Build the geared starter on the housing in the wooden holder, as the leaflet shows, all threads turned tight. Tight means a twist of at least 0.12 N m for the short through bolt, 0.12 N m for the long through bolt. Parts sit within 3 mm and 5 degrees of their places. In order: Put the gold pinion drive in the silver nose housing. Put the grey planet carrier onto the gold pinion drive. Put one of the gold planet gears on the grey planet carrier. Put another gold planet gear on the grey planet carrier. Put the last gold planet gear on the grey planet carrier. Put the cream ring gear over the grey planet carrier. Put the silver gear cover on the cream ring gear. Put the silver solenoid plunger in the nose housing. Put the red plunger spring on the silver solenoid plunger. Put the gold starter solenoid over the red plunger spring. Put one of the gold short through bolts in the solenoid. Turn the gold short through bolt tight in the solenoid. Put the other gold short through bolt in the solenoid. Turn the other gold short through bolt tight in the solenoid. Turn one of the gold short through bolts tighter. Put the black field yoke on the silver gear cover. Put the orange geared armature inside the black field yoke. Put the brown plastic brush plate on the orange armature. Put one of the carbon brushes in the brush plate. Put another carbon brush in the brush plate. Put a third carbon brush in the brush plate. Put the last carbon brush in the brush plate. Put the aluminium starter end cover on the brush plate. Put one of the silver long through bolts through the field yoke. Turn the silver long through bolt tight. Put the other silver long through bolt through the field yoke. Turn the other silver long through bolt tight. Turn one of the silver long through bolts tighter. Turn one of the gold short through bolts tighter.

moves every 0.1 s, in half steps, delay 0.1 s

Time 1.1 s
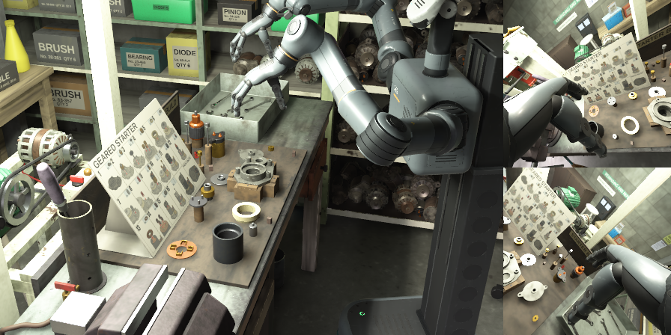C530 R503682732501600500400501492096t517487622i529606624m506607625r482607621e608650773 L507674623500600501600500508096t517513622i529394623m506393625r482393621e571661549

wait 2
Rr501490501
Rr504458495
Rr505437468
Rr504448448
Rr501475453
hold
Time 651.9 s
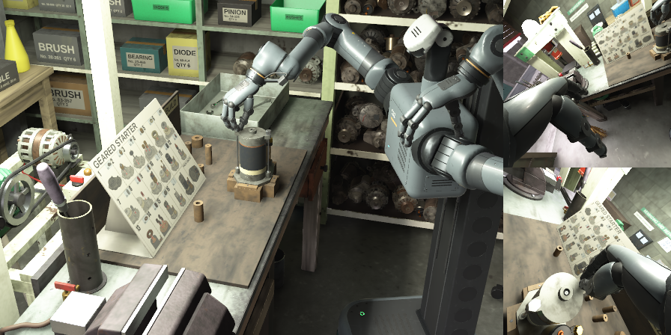C530 R491712669496600498410496457000t521542622i524553623m506559626r487542557e567668757 L594656545500600501600500508096t517513622i529394623m506393625r482393621e659686535

R499500512500502500500
hold
R497500512502502500500
Rt500520491m500484492
Rt499513494i500496498m500489494r500499502
Rt498498499i500505500m500498497r500499505
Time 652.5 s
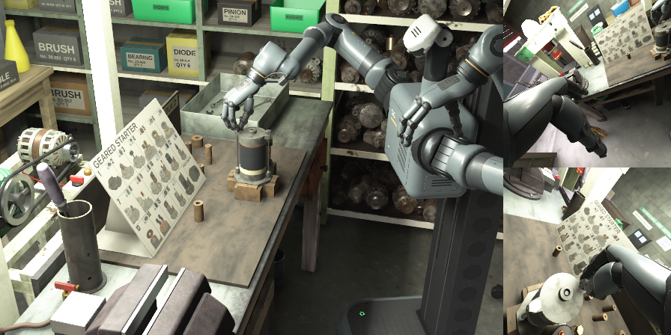C530 R492712670496600498410496457000t520542622i524553623m506560626r486543557e568668757 L594656546500600501600500508096t517513622i529394623m506393625r482393621e659686535

R497502512t497488502i501511502m500504499r500497507
R497502510t497486502i501511502m500504499r500498507 L502498504
Rt496486502r500499505
Ri500503500r500500503
R500500498t499498500
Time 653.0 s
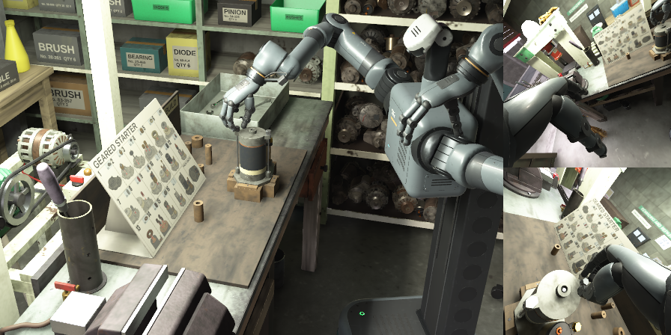C530 R491712672496600498409496458020t517528623i525565625m506565625r487540565e568668758 L594656547500600500600500508096t517513622i529394623m506393625r482393621e659686535

R500496496t500501500 L502500498
R500484498t500502500
R500476500
R502480500
hold
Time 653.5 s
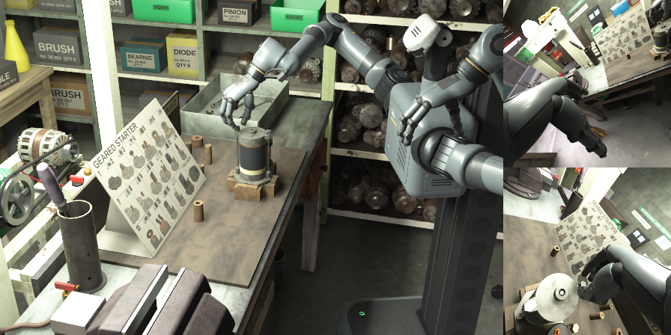C530 R491709671496600499409496458020t517528623i525565624m506565625r487540566e568667757 L594656546500600500600500508096t517513622i529394623m506393625r482393621e659686535

hold
R498502504 L498500500
hold
R500500502
R502496498500498500500
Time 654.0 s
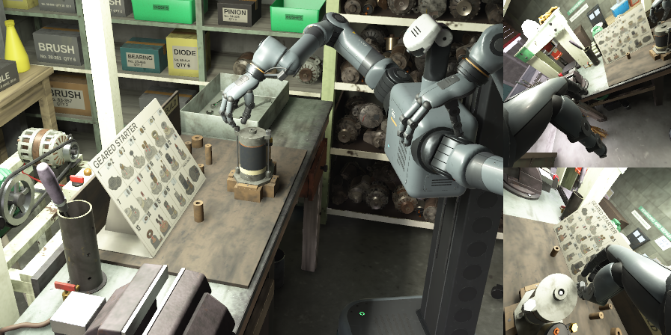C530 R491709671496600499409496458020t517529623i525565624m506565625r487540566e568667757 L594656546500600500600500508096t517513622i529394623m506393625r482393621e659686535

R506486497500486500500
R512478497500470500500
R518480496500452500500
R524488496500440500500
R524496496500436500500e503506506
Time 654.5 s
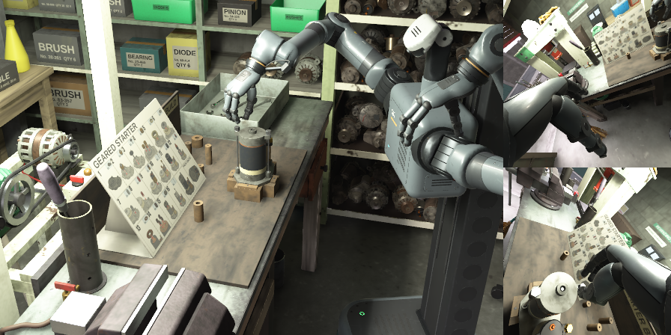C530 R494705670497600498424496435020t517529623i525565624m506565625r487540566e569667758 L594656546500600500600500508096t517513622i529394623m506393625r482393621e659686535

R524500494500434500500e494506499
R525500492500432500500 L500500500
R526500494500432500500
R524498494500434500500
R524500494502432498500
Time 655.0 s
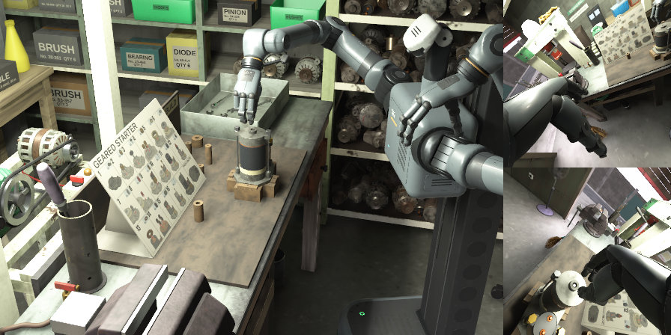C530 R501705668498600496475496403020t517529623i525565624m506565625r487540566e567670758 L594656546500600500600500508096t517513622i529394623m506393625r482393621e659686535

R526500494502432498500e465512471
R525500492500434500500e465510469
R525498492500434500500e465510465
R526500494502432500500e462510459
R524502494502432500500e464508455
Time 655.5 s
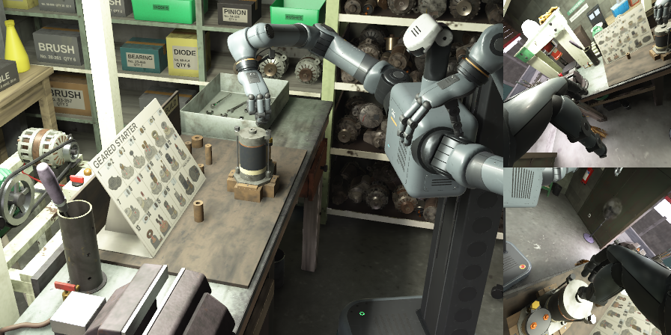C530 R508704667502600496536496407020t517529623i525565624m506565625r487540566e558674751 L594656546500600500600500508096t517513622i529394623m506393625r482393621e659686535

R524506494502436500500
R520516494500448500500
R514522497500464498500
R508518499502482498500
hold
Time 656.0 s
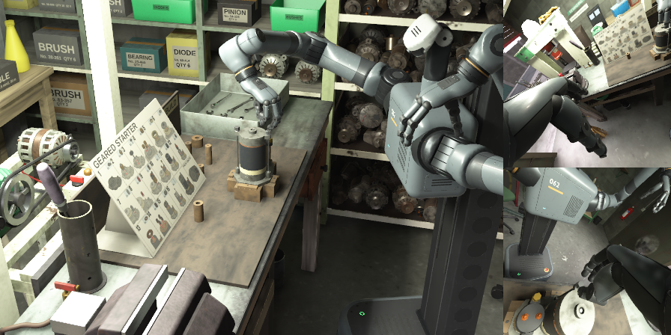C530 R513708665504600498574496433020t517529623i525565624m506565625r487540566e550677742 L594656546500600500600500508096t517513622i529394623m506393625r482393621e659686535

hold
R500498500500500500500
hold
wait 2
R500510500
R500518500
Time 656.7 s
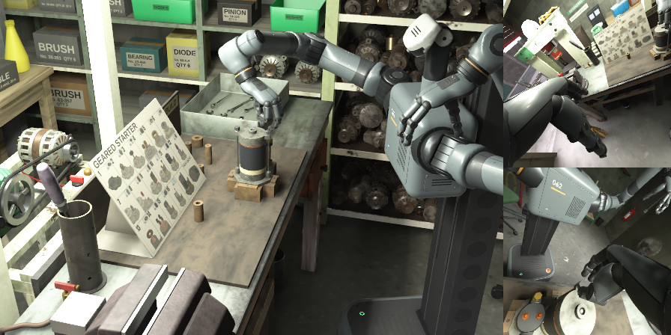C530 R513708665504600498575496434020t517529623i525565624m506565625r487540566e550678741 L594656546500600500600500508096t517513622i529394623m506393625r482393621e659686535

R500522500
R500520500
hold
hold
R500500500
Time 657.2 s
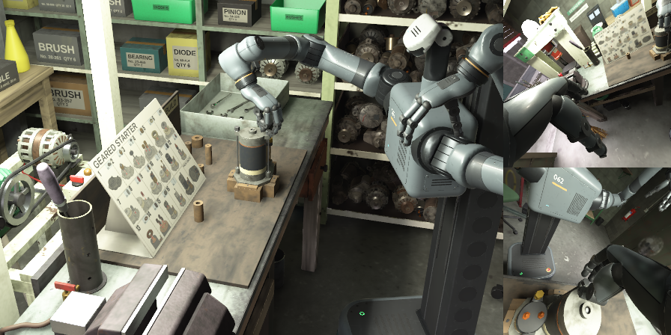C530 R513712665504600498575496434020t517529623i525565624m506565625r487540566e550680742 L594656546500600500600500508096t517513622i529394623m506393625r482393621e659686535

hold
Rt500502500i500498500m500497500
Rt500504500i500496500m500495500
Rt500504500m500495500
Rt500504500i500496500m500495500
Rt500504500i500496500m500495500
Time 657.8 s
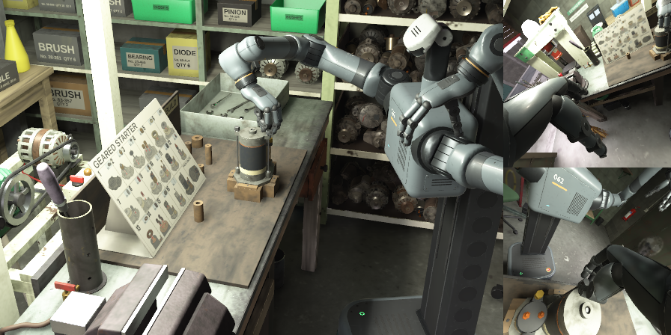C530 R513712665504600498575496434013t517532623i525561624m506560625r487540566e550680742 L594656546500600500600500508096t517513622i529394623m506393625r482393621e659686535

Rt500504500i500495500m500494500
Rt501500500i500499500m500499499
Rt501510497i500496498m500495497r500501499
R498502502t502520492i499491496m500491494r500500497
Rt503526489i499487495m500487493
Rr500500497
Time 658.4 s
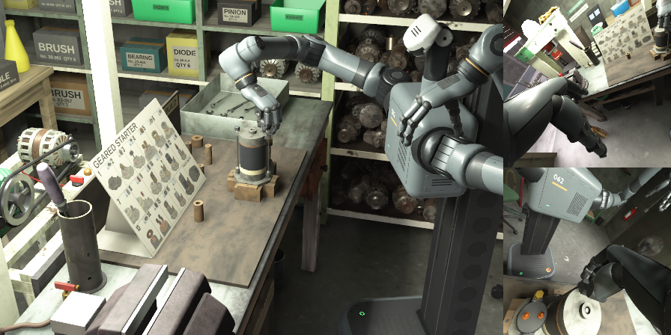C530 R513712665504600498575496434007t517535623i525559624m506558624r487540565e550680742 L594656546500600500600500508096t517513622i529394623m506393625r482393621e659686535

Ri499487495m500486494r500500497
Rr500500497
Rr500500497
R500500500500502502500
R500500500500512502500m500487493r500501497
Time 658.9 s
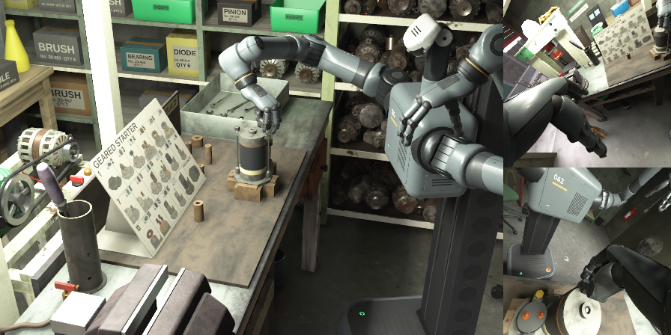C530 R513712665504600498575496434006t516536623i525559624m506557625r487540560e550680742 L594656546500600500600500508096t517513622i529394623m506393625r482393621e659686535

R500500500500526500500
R502498500500548500500e532486541
R502498500500568500500r500501499
R502498500500578500500
R502498500500578500500e557478553
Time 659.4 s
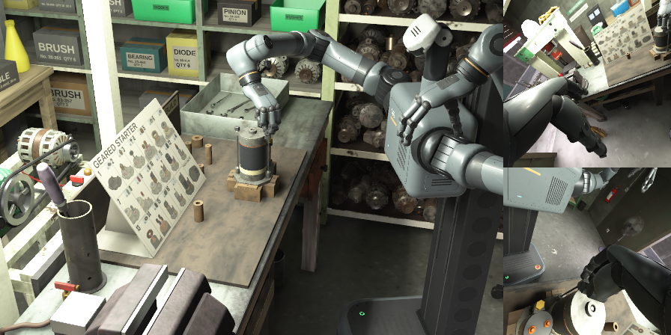C530 R513712665502600497549496413006t516536623i525559624m506557625r487541557e556677750 L594656546500600500600500508096t517513622i529394623m506393625r482393621e659686535

R502498500500578500500
R502498498498578500500
R502498498498578500500
R502498498500578500500
R502498498500580500500e538476515
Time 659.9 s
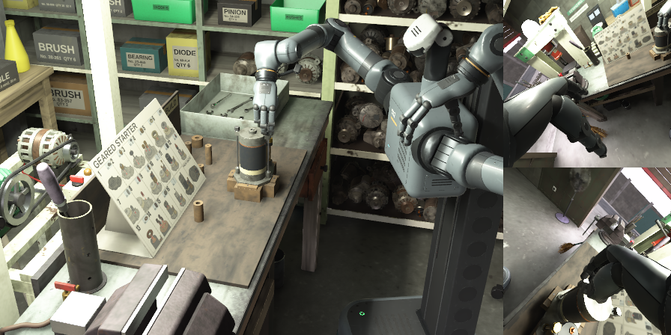C530 R514713665499600496479496402006t516536623i525558624m506557625r487542557e570672762 L594656546500600500600500508096t517513622i529394623m506393625r482393621e659686535

R502498498500580500500
R502498498500580500500
R500498496498580500500
R500498496498580500500
R500498498500580500500t507521491i499493497r500501499
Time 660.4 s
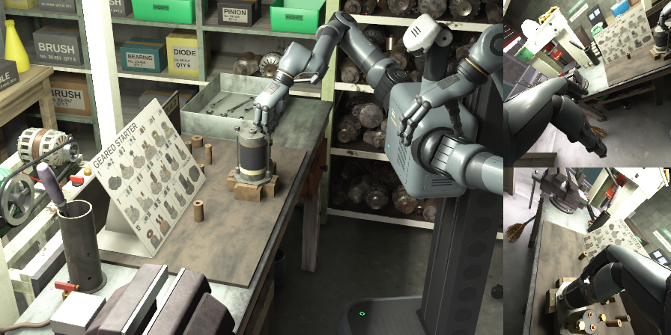C530 R514713664497600498419496441005t514536623i524556623m506558625r487542557e575668762 L594656546500600500600500508096t517513622i529394623m506393625r482393621e659686535

R498498496500580500500t508522491i499492497m500485492e461472453
R498498496500578500500t509520492i499493498m500486493
R498498498500578500500t508522491i499493497m500485492
R498500498500580500500t508523490i499492497m500484492
R498500498500580500500t507521492i499493497m500486493e461472423
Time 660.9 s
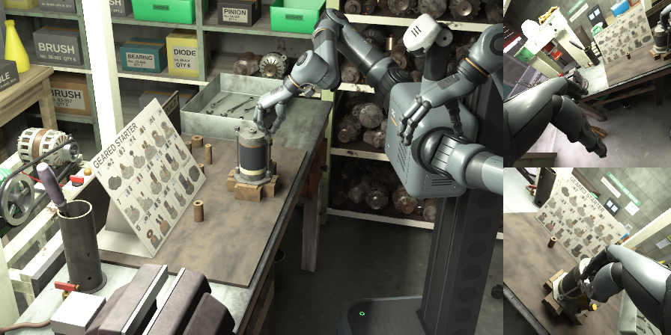C530 R514713664496600501401496510004t515537622i524556624m506558625r486543556e565662750 L594656546500600500600500508096t517513622i529394623m506393625r482393621e659686535

R498500498500580498500t507522491m500485492
R496500498500580498500t508524490i499492497m500484492e482460415
R498500498500578500500e504440409
R498500498500580500500e521430404
R498500498500578500500e529434403
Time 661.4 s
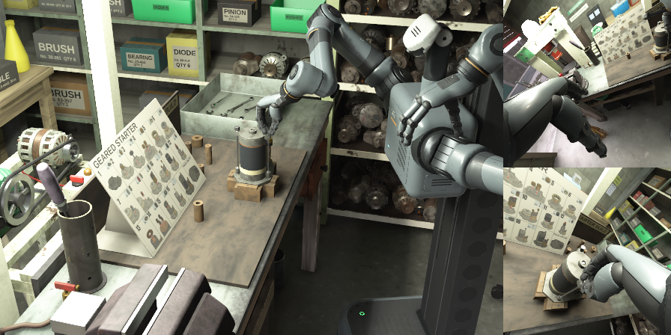C530 R513713664497600504438495578004t515537622i524555623m506559625r486543556e560648724 L594656546500600500600500508096t517513622i529394623m506393625r482393621e659686535

R498500500500564500500e528450415
R498500500498548500500e524468435
R500500500498526500500
R500500500
hold
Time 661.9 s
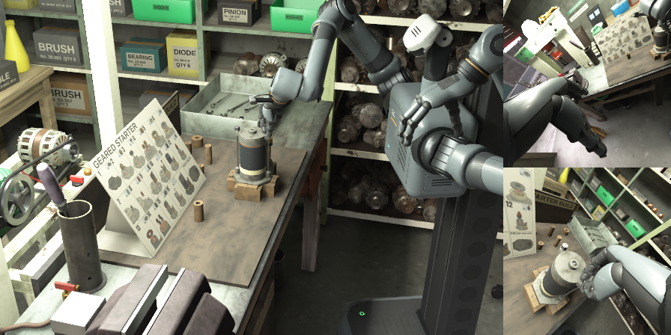C530 R513712664499600505477494597004t515537622i524555623m506559625r486543556e565640711 L594656546500600500600500508096t517513622i529394623m506393625r482393621e659686535

hold
Rt507518494i500495498m500487494
Rt502506498i500498499m500495498
Rt500499500i500501500m500501500
Rt500499500i500501500
Rt500498500i500502500m500502500
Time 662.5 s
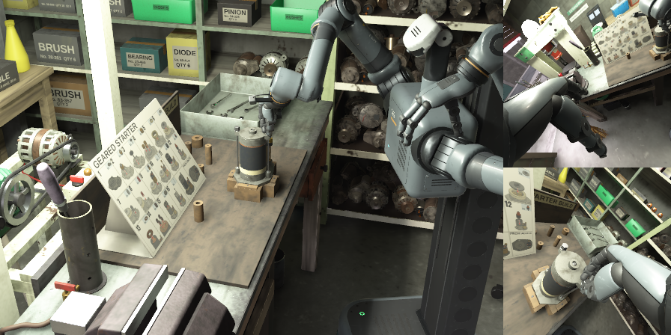C530 R513712664499600505477495597007t514536623i524556624m506561626r486543556e565640711 L594656546500600500600500508096t517513622i529394623m506393625r482393621e659686535

Rt500498500i500503500m500502500
Rt501495500i501506500m500505499r500499502
Ri501507501r500499505
Rt502496501i501508501r500499505
Ri500503501m500500499r500499505
Rm500499500r500499505
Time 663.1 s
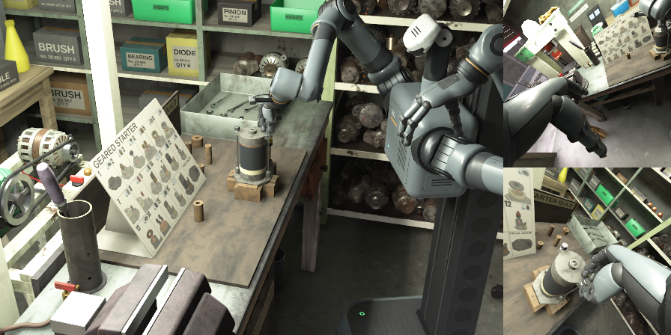C530 R513713664499600505478495597019t516530623i525564624m506566625r487542560e565640711 L594656546500600500600500508096t517513622i529394623m506393625r482393621e659686535

Rr500499505
hold
R500500500500490500500e514486497
R500498500500472500500e526478502
R502498500500440500500
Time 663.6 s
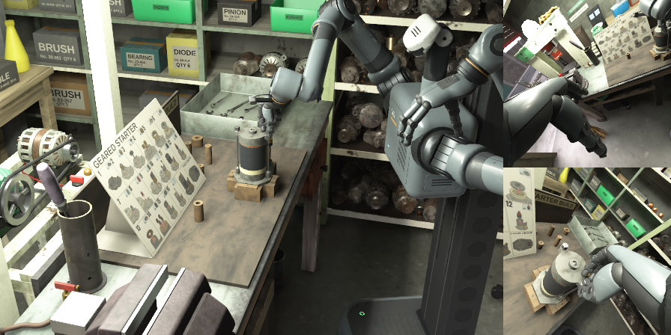C530 R513713664499600505475495597020t516529624i525565625m506565625r487540566e566639710 L594656546500600500600500508096t517513622i529394623m506393625r482393621e659686535

R504500502500412500500
R506500501500398500500
R504498504500394500500
R504498502500394500500
R504500502498396500500
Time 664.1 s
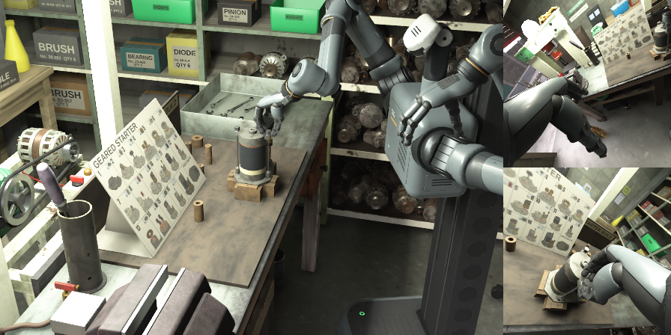C530 R513712664497600503414495551020t516529624i525565625m506565625r487540566e572639730 L594656546500600500600500508096t517513622i529394623m506393625r482393621e659686535

R502500504498396498500e532554607
R501500506500396500500
R501500506498400500500
R498500504498406500500
R496498504498412500500e513526527
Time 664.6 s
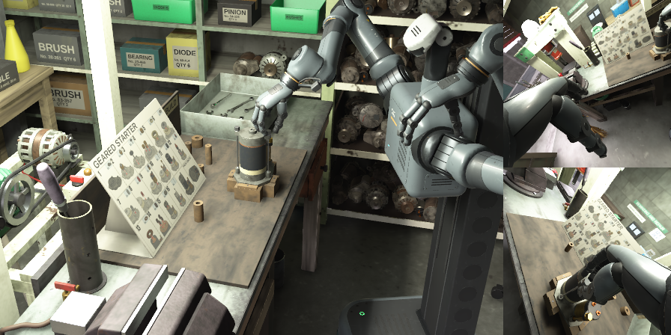C530 R515713664496600500409497459020t516529624i525565625m506565625r487540566e579653756 L594656546500600500600500508096t517513622i529394623m506393625r482393621e659686535

R494500505500416500500e495524514
R494498503500414500500e469540509
R496500502500410498500e448556503
R496502502500406498500
R496502502500400498500
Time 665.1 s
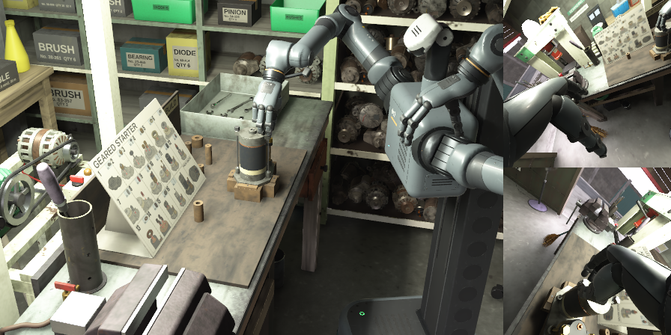C530 R514712665498600497467496406020t516529624i525565625m506565625r487540566e575663760 L594656546500600500600500508096t517513622i529394623m506393625r482393621e659686535

R498498500500400500500
R500500498500418498500
R500500500502444498500
R500500500502472500500
hold
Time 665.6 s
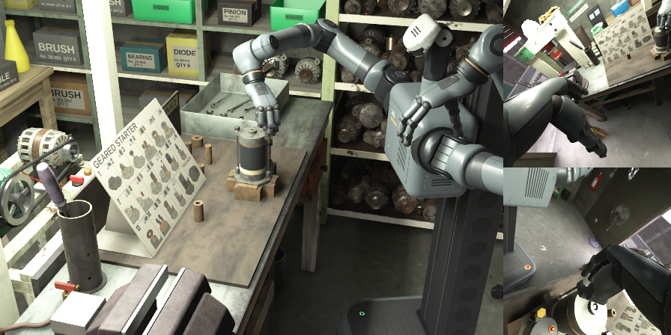C530 R513712665502600496542496409020t516529624i525565625m506565625r487540566e560671751 L594656546500600500600500508096t517513622i529394623m506393625r482393621e659686535

hold
hold
hold
R500502502t500503500i500497500m500497500
R502502504502500498500t500505500i499495500m500495500
Rt500505500i499494500m500495500
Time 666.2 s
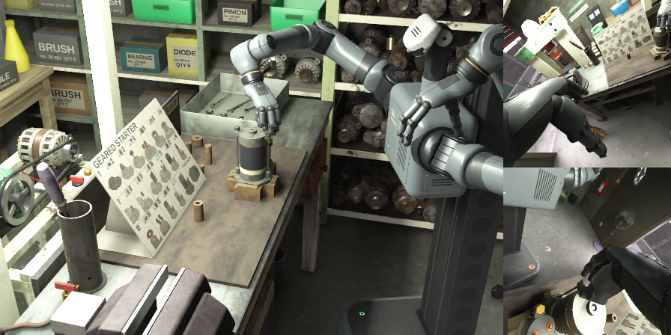C530 R513712665502600497545496411019t517530624i525564625m506565625r487540566e559671750 L594656546500600500600500508096t517513622i529394623m506393625r482393621e659686535

R500500500t500505500i499494500m500495500
Rt500505500i499494500m500500499
R500500500500502500500t500505500i500499500
R500500500500512500500t501509497i500495498m500495498r500500499
R500500500498526500500t502517493i499491496m500490497r500500497
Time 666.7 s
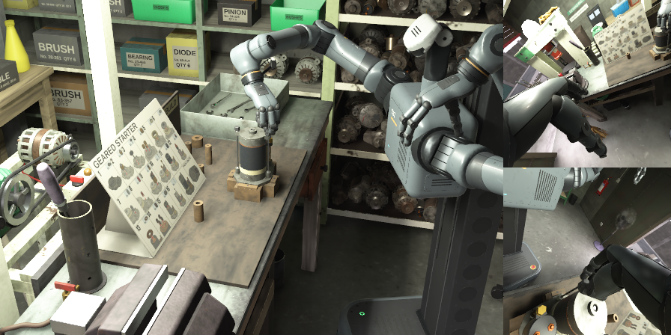C530 R514712665503600497545497411009t516535624i524558626m506561624r487540566e559671750 L594656546500600500600500508096t517513622i529394623m506393625r482393621e659686535

R502500498498548502500t502518492i499489495m500489496e537484531
R502498498500568502500t503519493i499489496r500500497
R502498498500578500500t504520492i499489496r500500497
R500498498498580500500i499490497m500491497
R498498498498580500500t508523491i499490496m500489496r500500497e550476523
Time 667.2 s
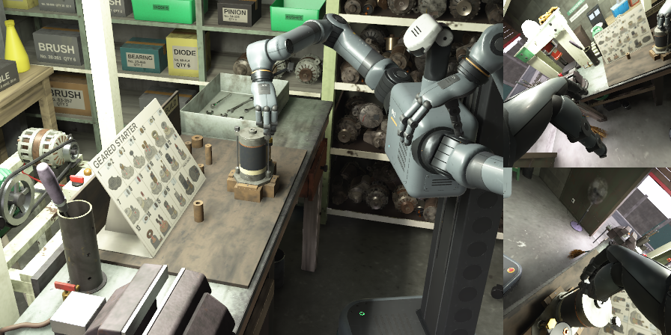C530 R514713665500600497498497400005t513536623i524555624m506559624r487541562e569668758 L595656546500600500600500508096t517513622i529394623m506393625r482393621e659686535

R498498498498580500500t509526490i499489496m500488495
R498498498500580500500t509527489i499488495m500487494r500501497
R498498498500580500500t510527488i499489495
R498498498500580500500r500501498
R498498498500580500500
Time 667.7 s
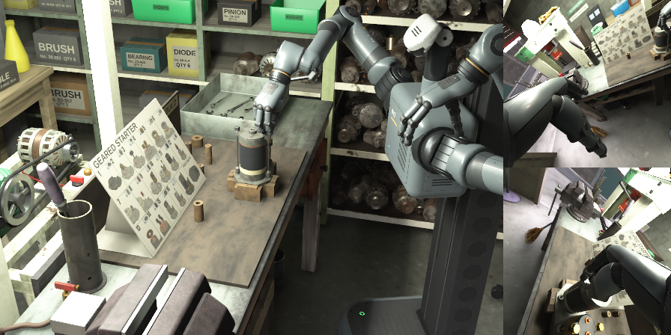C530 R515713664498600498432497427004t512536623i524554624m506559625r487541558e578663762 L594656546500600500600500508096t517513622i529394623m506393625r482393621e659686535

R498498498500580500500e479474468
R496498498498578500500t512527488m500485493r500501499
R496500502500566500500t506524489i500494498m500483491
R496500502500550500500
R496500504500528500500i500497499m500481490
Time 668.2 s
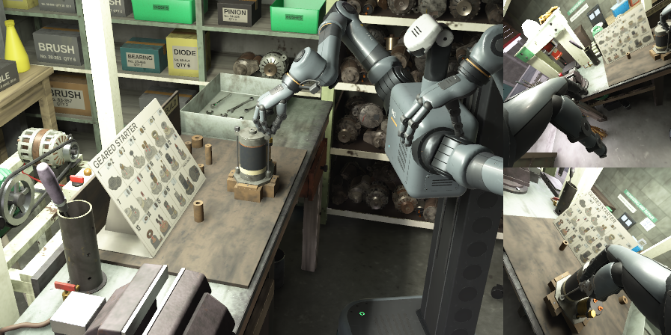C530 R515712663496600500401496485000t517539622i524549622m506562626r486543557e573657754 L595656546500600500600500508096t517513622i529394623m506393625r482393621e659686535

Rt504523490i499493497m500482491
R501500510500504498500t501522490m500484493 L501498506
hold
Rt500521491i499491496m500485493
Rt500514494i500496498m500489494r500499502
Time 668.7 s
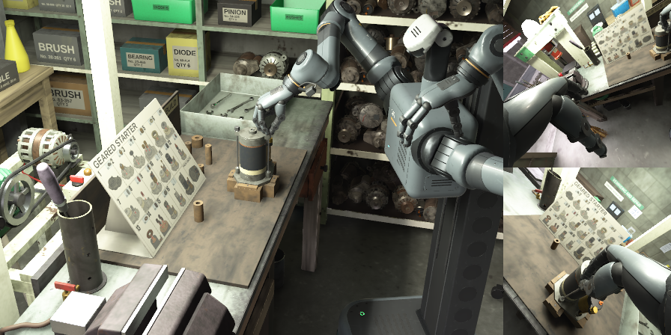C530 R514712663495600500400495498000t519541622i524551623m506561626r486543557e571655751 L594656546500600500600500508096t517513622i529394623m506393625r482393621e659686535

Rt498499499i501506500m500497497r500499505
R501502510t498489501i501512501m500503498r500497507
R501502508t497488502m500504499r500498507
Rt496487502i501508502r500499505 L502498504
Rr500500503
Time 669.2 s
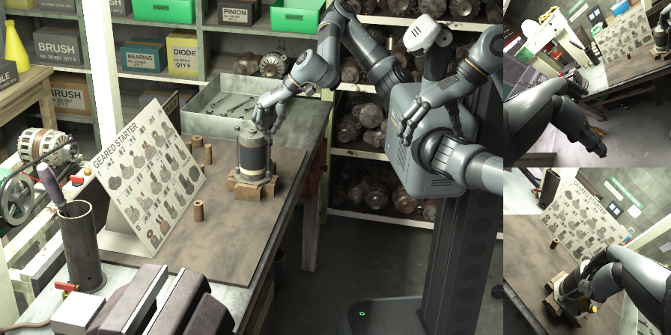C530 R514712663496600500400496499013t518533623i525561624m506563624r487540563e571655751 L594656546500600500600500508096t517513622i529394623m506393625r482393621e659686535

Rt500498500
Rt500501500
R500500498
R500500500502498500500
R500502502502488500500t500501500e509498507
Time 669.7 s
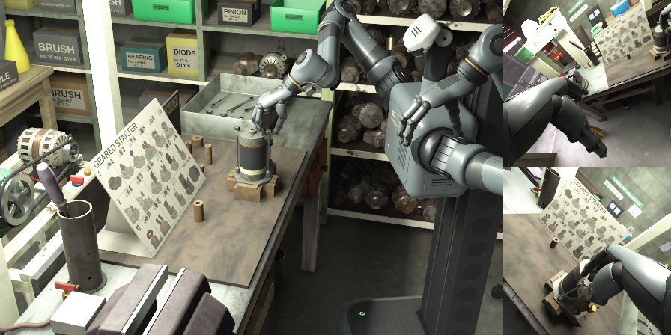C530 R514712664496600500400496499021t517528624i525565625m506565624r487540566e571656751 L594656546500600500600500508096t517513622i529394623m506393625r482393621e659686535

R502502502500472500500
R502500504500442500500
R501498506500414500500
R499498506498404500500
R498498504498406500500
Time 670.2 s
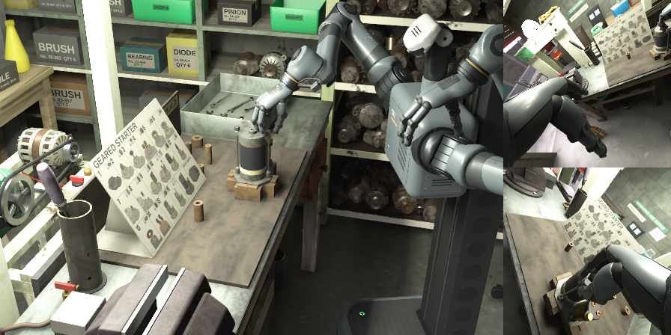C530 R514713664497600500409497459020t517529624i525565625m506565624r487540566e576660758 L594656546500600500600500508096t517513622i529394623m506393625r482393621e659686535

R498498502498410500500
R498498500500412500500e478528502
R496500500500410500500e453544494
R496502502500404498500
R496500504500398498500
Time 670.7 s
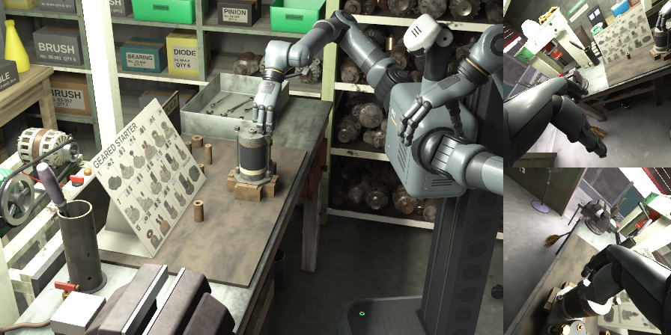C530 R514712665498600497470496405020t517529624i525565625m506565624r487540566e573668762 L595656546500600500600500508096t517513622i529394623m506393625r482393621e659686535

R498500500500396500500
R498500498502404500500
R498500498502428500500
R500500500502454500500
R502500502502478500500
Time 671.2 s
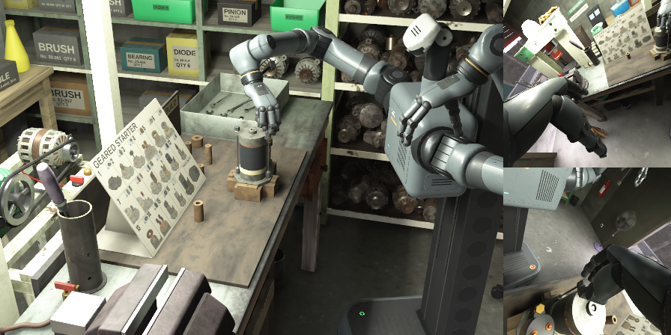C530 R513712665502600496551496414020t517529624i525565625m506565624r487540566e556676750 L594656546500600500600500508096t517513622i529394623m506393625r482393621e659686535

hold
hold
hold
R500502500t500502500i500497500m500499500
R500502502t500506500i499493500m500495500
hold
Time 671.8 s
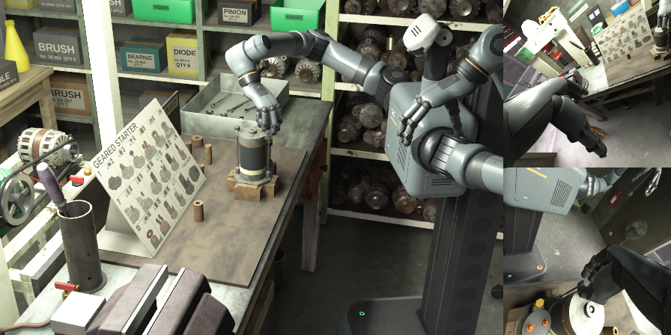C530 R513712665502600497559496420018t517530624i525563625m506565624r487540566e554677747 L594656546500600500600500508096t517513622i529394623m506393625r482393621e659686535

Rt500506500i499493499m500495500
Rt500505500i500498499m500499500
R498500500500502498500t500503500m500501500
R498500500500512498500t501510497i499493498m500495498r500500499e511488507
R500500500500524500500t502519492i499488496m500490495r500500497
